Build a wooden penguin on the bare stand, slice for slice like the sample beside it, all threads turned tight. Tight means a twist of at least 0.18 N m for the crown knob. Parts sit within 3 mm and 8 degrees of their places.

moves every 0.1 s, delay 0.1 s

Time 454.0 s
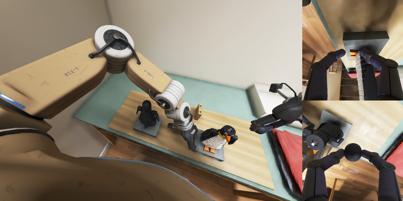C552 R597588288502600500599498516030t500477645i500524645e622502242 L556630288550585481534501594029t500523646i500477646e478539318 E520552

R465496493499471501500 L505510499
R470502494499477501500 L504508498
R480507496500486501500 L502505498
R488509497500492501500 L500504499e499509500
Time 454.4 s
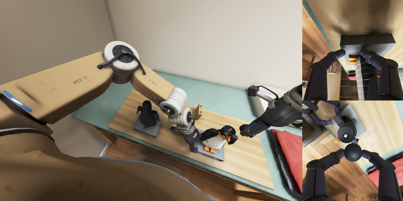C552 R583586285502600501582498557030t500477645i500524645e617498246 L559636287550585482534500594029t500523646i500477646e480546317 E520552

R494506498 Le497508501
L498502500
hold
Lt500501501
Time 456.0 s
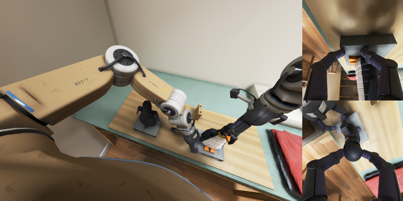C552 R578591289501600501578499563030t500477645i500524645e613501253 L559637287551584482534500594029t500523646i500477647e480548317 E520552

hold
R499501499
Lt500502501
R500499500500500500500
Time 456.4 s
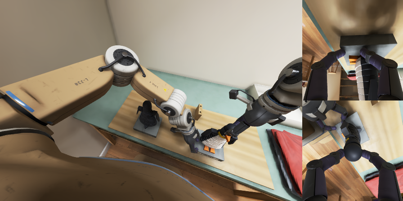C552 R577592289500600501578499563030t500477644i500524645e614501253 L560637287551584482534500594029t500523646i500477647e480548317 E520552

hold
Li500498501
R500499499500501500500
R500500499500506500500
R500502500500513500500
R499502500500524500500 Lt500503500i500498500
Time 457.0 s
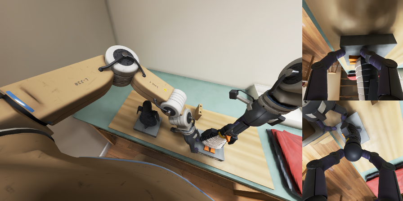C552 R577592289500600500580500560029t500477644i500524645e614502253 L560637287551584482534500594029t500523646i500477647e480548317 E520552

R499501500500535500500
R500501500500547500500e500503502
R500502500500555500500
R500502500500559500500 Lt500502501i500497501
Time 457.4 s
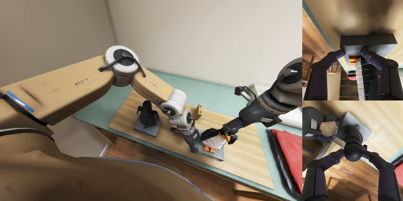C552 R577592289500600500599500516029t500478644i500524645e614503254 L560637287551584482534500594030t500524646i500478646e480548317 E520552

R500501500500560500500
R500501500500560500500
R501502500500559500500e500504503
R501501500500560500500e497496499
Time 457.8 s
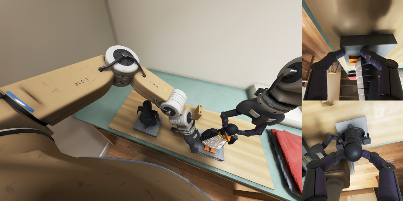C552 R577592289500600500576500435029t500478644i500524645e615505255 L560637287551584482534500594030t500523646i500477646e480548317 E520552

R501501500500560500500
R501501499500560500500e501503501
R501501499500560500500 Lt500503502
R501502499500560500500
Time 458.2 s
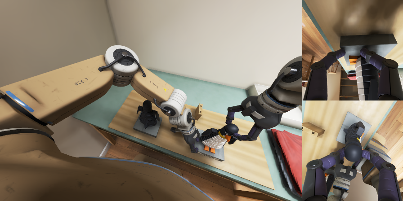C552 R577592289500600500499500400029t500478644i500524645e615504254 L560636287551584482534500594030t500523646i500477646e480548317 E520552

R501502499500559500500e499499500 Li500497502
R501501498500560500500 Lt500503501i500497501
R500501498500560500500e500500500
R500501498499561500500
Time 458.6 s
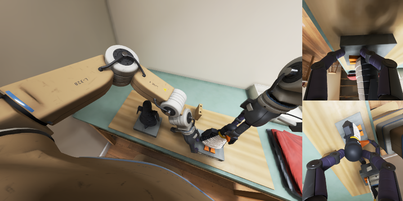C552 R578592289500600500423500436029t500478644i500524645e616504254 L560636287551584482534500594030t500523647i500477647e480548317 E520552

R500501498499561500500
R500501498500559500500e500502501 Li500498501
R500501498500560500500e497496499
R499501498500560500500
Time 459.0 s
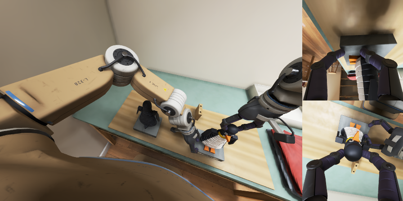C552 R578592289499600500402499519029t500478644i500524645e616505254 L559636287551584482534500594030t500523646i500476647e480548317 E520552

R499501498500560500500
R499501498500561500500e501505503
R499501499500559500500
R499501499500553500500
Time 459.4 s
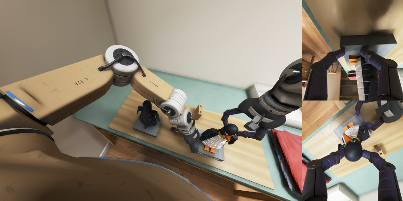C552 R578592289500600501452499587029t500478644i500524645e616505254 L559636287551584482534500594030t500523646i500477647e480548317 E520552

R499501499500544500500
R498501500500532500500 Lt500503500i500498500
R499501500500519501500e508526509
R500501500500509501500t500530486i500456475e510531510
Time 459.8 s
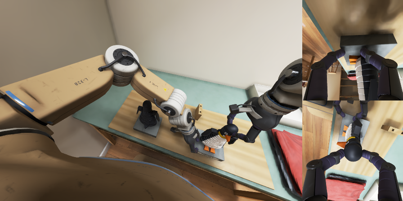C552 R578592289500600501514499599029t500478644i500524645e616507255 L559636287551584482534500594030t500524646i500477647e480548317 E520552

hold
Lt500503501i500498501
Lt500501500i500500501
R499499499 Lt500496499i500507498
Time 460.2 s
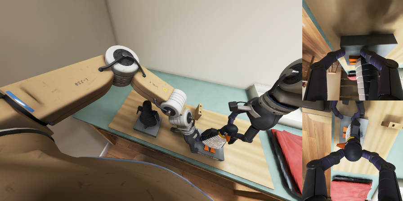C552 R578592289499600500521500598029t500478644i500524645e619514257 L560637287551584482534500594030t500524646i500477646e480548317 E520552

Lt500491498i500513496
Lt500489497i500516495
Lt500489497i500513496
R498498499 Li500506498
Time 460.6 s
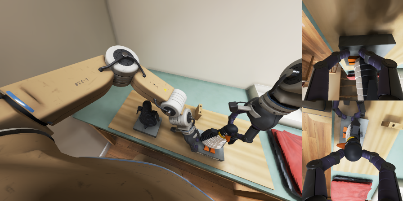C552 R578592288499600500521500598029t500478644i500524645e619514257 L560637287551584482534500594013t500519644i500489643e480548317 E520552

Lt500495499
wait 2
R499499499t500529487i500457477
R499500500t500515495i500477492 Lt500511503i500484505
R499501500t500499500i500500501 Lt500513503
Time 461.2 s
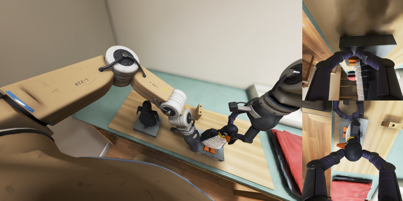C552 R577592288499600501521500598029t500478644i500524646e619514257 L559637287551584482534500594004t500514643i500493641e480548317 E520552

R499501500t500498500i500502500 Lt500515503
Rt500496500i500504500 Lt500513504i500493502
Rt500494501i500506500 Lt500512503i500494502
Rt500492501i500506500 Lt500511503i500494502
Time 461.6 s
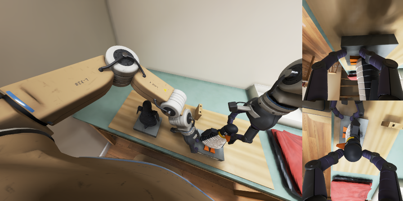C552 R578593289499600501521500598036t500474645i500527646e619514257 L559637286550584482534500594025t500522645i500480646e480548317 E520552

Rt500494501 L499499499500500500500t500511503
Rt500497501 Li500494502
Li500496501
Lt500505501i500501499
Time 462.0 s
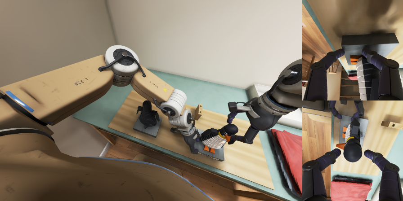C552 R578593289499600500521500598048t500467646i500532646e619514257 L559636286551584482534500594036t500527647i500475648e480548317 E520552

L499500501t500504501
Lt500503501
Lt500502501i500501500
R499498500
Lt500501500
R499498499
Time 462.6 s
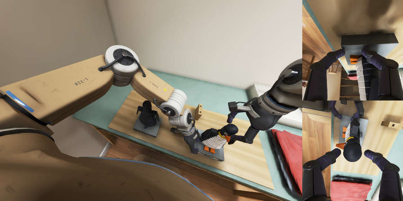C552 R578593289499600501521500598048t500467646i500532646e619514257 L559636286551584482534500594034t500527647i500476647e480548317 E520552

R499498499500496500500e498493498 Lt500501500
R499497499500491500500e496487496 Lt500501500
R498497499500480500500e493481495 Lt500500501
R498497499500469500500e490476493 Lt500499500
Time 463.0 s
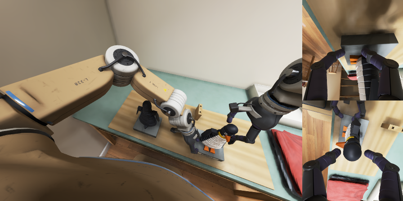C552 R578592289499600500512500599048t500467646i500532646e618511256 L559636286551584482534500594033t500526647i500477647e480548317 E520552

R499496500500456500500e489478494
R499496500500447500500e493487496 Lt500499500
R499497500500441500500e495493499 Lt500498500
R499497499500441500500
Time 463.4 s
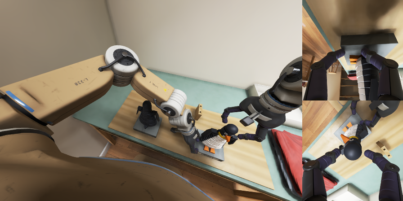C552 R578591289500600500447500585048t500467646i500532646e615503253 L559636286551584482534500594032t500525647i500477647e480548317 E520552

R499497499500439500500 Lt500498499
R498498499500441500500 Lt500498499
R498499500500440499500
R498499500500440499500 Lt500497499
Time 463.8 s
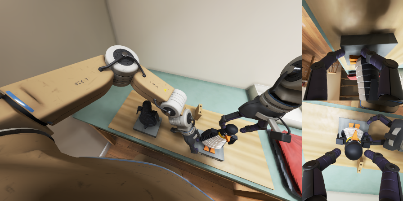C552 R578591289500600499401500513048t500467646i500532646e614501253 L559636286551584482534500594032t500525646i500477647e480548317 E520552

R498498499500439500500
R499498499500440500500e497495498
R499499499500439500500 Lt500499500
R499499499500440500500 Lt500501500
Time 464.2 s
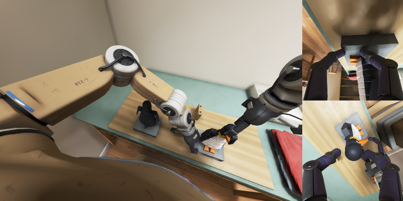C552 R578591289500600500427500431048t500467646i500532646e612500253 L559636286550584482534500594029t500523645i500477646e480548317 E520552

R499499499500440500500e497495499
R499498499501441500500 Lt500501501
R498498499501440500500
R498499499500439500500
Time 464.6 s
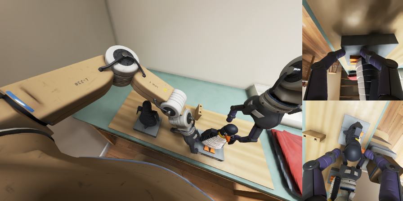C552 R578591289500600500508500400048t500467646i500532646e611498252 L559637286550584482534500594029t500523646i500477647e480548317 E520552

R499499500500441500500e495495499 Lt500501500
R499498500500440500500
R499498499501440500500
R498499499500440500500
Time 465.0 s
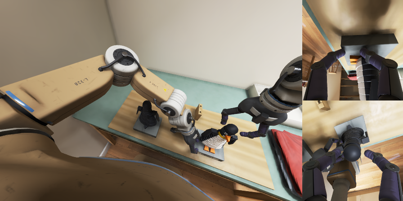C552 R578591289500600500581500442048t500467646i500532646e610496251 L559636286550584482534500594029t500523646i500477647e480548317 E520552

R499499499500439500500e496496500
R499498499500440500500
R498498499501440500500e501502501 Lt500501501
R498499499500440500500
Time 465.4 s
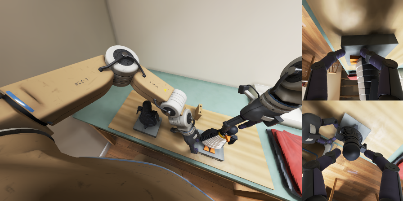C552 R578591289500600500596500527048t500467646i500532646e609494250 L559637286550584482534500594029t500523646i500477647e480548317 E520552

R499499499500446500500 Lt500502501
R499498500500452500500
R499499499500464500500
R498500499500476500500e479482497 Lt500502500
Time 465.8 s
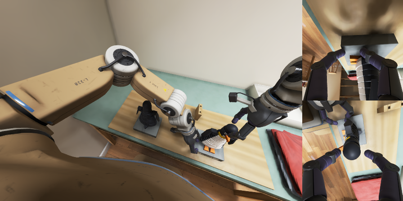C552 R578591289499600500552500586048t500467646i500532646e609494250 L559636286550584482534500594029t500523646i500477647e480548317 E520552

R498499500500487500500e471475494
hold
hold
R500498499
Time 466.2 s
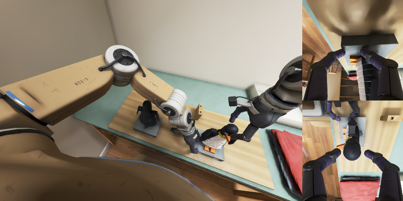C552 R578591289499600500537501593048t500467646i500532646e602487249 L559636286551584482534500594030t500524646i500477647e480548317 E520552

Rt500503500i500498501
R498499499t500505500i500490501
R497500498501500499500t500505500 Lt500502501
Rt500505500i500495500e503504503
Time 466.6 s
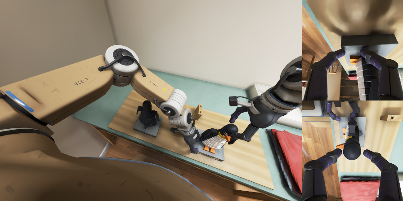C552 R578591289499600500537500593040t500471646i500528647e602487248 L559636286550584482534500594030t500524646i500477647e480548317 E520552

Rt500505500i500496500
R499499499500504500500t500505498i500491497e508507504
R499498499500510500500t500515494i500474490e510510505
R499498500500521500500t500525489i500461480
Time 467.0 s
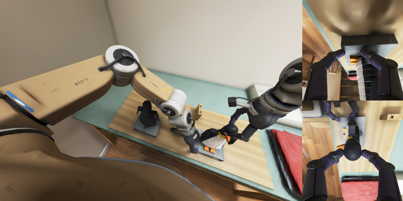C552 R578592289500600500541500591033t500475646i500525647e604489249 L559637286550584482534500594030t500524646i500477647e480548317 E520552

R498498499500531500500t500525489i500461480e506508504
R498498499500544500500t500526490e510512505
R498497499500553500500t500524490i500464482
R498497499500558500500t500523491i500465483
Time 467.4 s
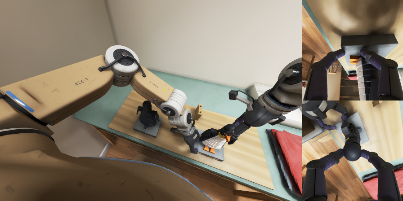C552 R577592289500600500581500558029t500476645i500522646e608493250 L559637286550584482534500594030t500524646i500477647e480548317 E520552

R499497500500559499500t500522491
R499497500500560499500i500466484
R499497500500560500500t500522492
R499497500500560500500i500467485e502504501
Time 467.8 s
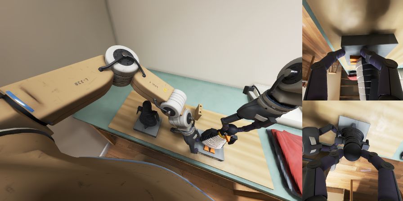C552 R577592289500600500597500475029t500476645i500522646e610496252 L559637286550584482534500594030t500524646i500477647e480548317 E520552

R499497500500559500500t500521492
R499497500500560500500i500468486
R499497500500560500500t500520492i500469486e502504502
R499497500500559499500
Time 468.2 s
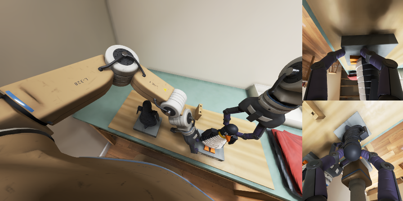C552 R577592289499600500542500409030t500476645i500522646e612499252 L559636286550584482534500594030t500524646i500477647e480548317 E520552

R499497499500559499500t500520493i500470487 Lt500501500
R500497499500560500500
R500497499500561500500e502503501
R500497499499559500500
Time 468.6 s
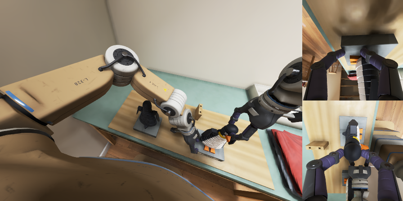C552 R577592289499600500457500410030t500476645i500523647e613501253 L559636286550584482534500594030t500524646i500477647e480548317 E520552

R499497499499559500500t500518493i500471487
R499498499500561500500t500517494i500472488e500501501
R499497498500560499500
R499497498500559500500e500501501
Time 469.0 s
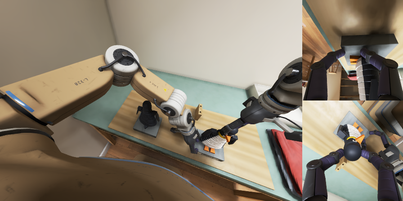C552 R577592289500600500403500477030t500476645i500523647e614502253 L559636286550584482534500594030t500524646i500477647e480548317 E520552

R499498499500559500500i500473489
R499497498500559500500
R499497498500559500500e502504501
R499498499500560501500
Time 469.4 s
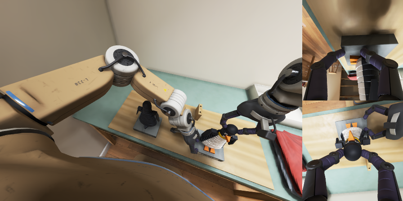C552 R577592289500600501419500559030t500476645i500523647e615503254 L559637286550584482534500594030t500524646i500477647e480548317 E520552

R499497499500560500500t500516494i500474489
R498497499500554500500t500516495e500502502
R498498499500547500500
R498497499500536500500
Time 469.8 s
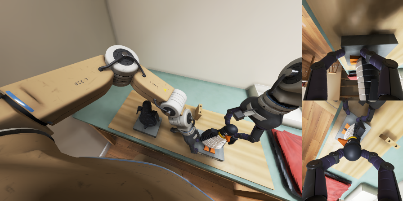C552 R577592289500600500489500599030t500476645i500523647e615505254 L559636286550584482534500594030t500524646i500477647e480548317 E520552

R498497499500525500500e507519507
R498497499500513500500e509526509 Lt500501501
Rt500515495i500475490 Li500501500
hold
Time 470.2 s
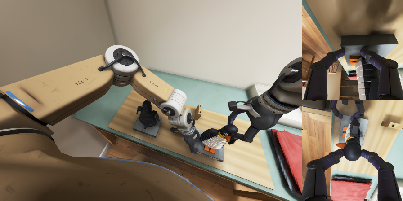C552 R577592289500600500521500598030t500476646i500523647e617511256 L559636286550584482534500594030t500523646i500477647e480548317 E520552

Rt500514495i500476491 Li500501500
R498498499500500500500i500477491
hold
Rt500509497i500484495 Li500499500
Rt500502499i500496499 Lt500502500
Rt500498500i500501500
Rt500497500i500503500e499494498
R499498499500499500500t500494500i500507500
